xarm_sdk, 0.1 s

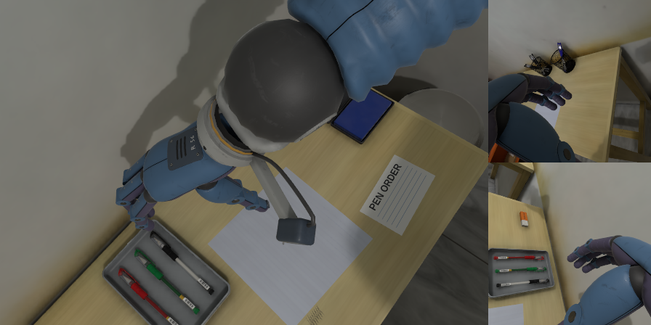R 495 -537 216, 0 0 -100, 100 0 0, 116, tips 15 -27 139, 23 111 142, 6 111 142, -11 111 137. L 753 -5 240, 0 0 -100, -100 0 0, 116, tips 15 27 139, 23 -111 142, 6 -111 142, -10 -112 137. Camera 416 -375 670, 5 -44 -90, -99 8 -10
right.set_servo_cartesian([494.9, -537.0, 216.0, -179.9, -0.1, 90.0])
right.set_gripper_position(850)
right.move_thumb(15.0, -27.0, 138.7)
right.move_index(23.1, 110.7, 142.2)
right.move_middle(6.1, 110.9, 142.1)
right.move_ring(-10.6, 111.5, 137.5)
left.set_servo_cartesian([752.8, -4.9, 239.9, 179.9, 0.1, -90.0])
left.set_gripper_position(850)
left.move_thumb(15.2, 26.8, 138.8)
left.move_index(23.0, -110.8, 142.2)
left.move_middle(6.0, -110.9, 142.1)
left.move_ring(-10.5, -111.6, 137.4)

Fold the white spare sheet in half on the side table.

right.set_servo_cartesian([495.0, -537.5, 215.9, -179.9, -0.1, 90.0])
left.set_servo_cartesian([752.9, -5.5, 240.2, 179.9, 0.1, -90.0])
